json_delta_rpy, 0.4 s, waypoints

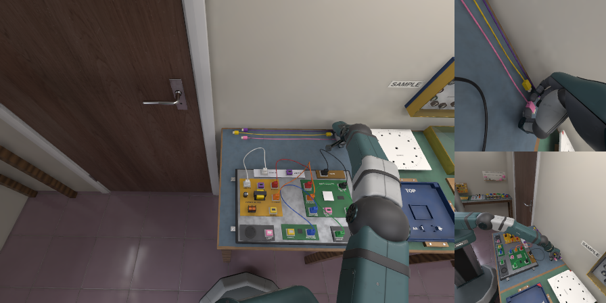R 530 647 -16, 34 -6 -94, 20 98 1, 8, tips 18 30 106, 18 63 107, 6 43 74. Base. Head 77 58. Camera -46 239 743, 12 51 -85, 98 -22 0

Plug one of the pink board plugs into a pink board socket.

{"arm": {"position": {"x": 0.6, "y": -1.0, "z": -3.5}, "rotation": {"roll": -0.1, "pitch": 0.2, "yaw": 0.1}, "grip": 0.03, "thumb": {"thumb_x": 0.0, "thumb_y": 3.6, "thumb_z": 0.8}, "index": {"index_x": 0.0, "index_y": -4.1, "index_z": 0.8}, "middle": {"middle_x": 0.0, "middle_y": 0.1, "middle_z": 0.0}}, "base": {"forward": -0.2, "left": 0.0, "turn_left": 0.0}, "head": {"pan": -0.1, "tilt": 0.0}}
